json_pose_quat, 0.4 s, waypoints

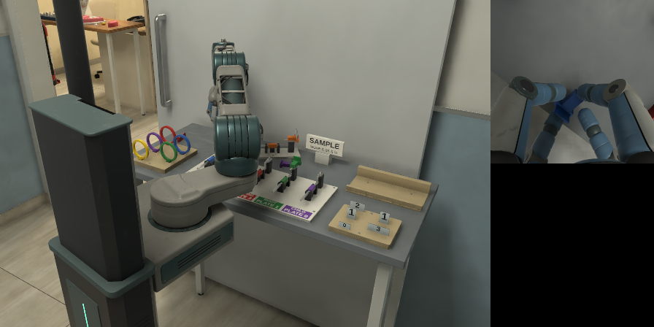R 579 343 56, 0 0 -100, -16 99 0, 29, tips 0 -24 157, 22 0 159, 0 24 158, -27 0 161. Base. Camera -541 -725 682, 68 58 -45, 65 -76 1
{"arm": {"position": [0.579, 0.343, 0.056], "rotation": [0.000, 0.081, -0.997, -0.001], "gripper": 0.029, "thumb": [0.000, -0.024, 0.157], "index": [0.022, 0.000, 0.159], "middle": [0.000, 0.024, 0.158], "ring": [-0.027, 0.000, 0.161]}, "base": [0.000, 0.000, 0.000]}

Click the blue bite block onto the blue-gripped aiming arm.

{"arm": {"position": [0.536, 0.304, 0.097], "rotation": [0.002, 0.077, -0.997, 0.000], "index": [0.016, 0.000, 0.157], "middle": [0.000, 0.024, 0.157], "ring": [-0.022, 0.000, 0.159]}}
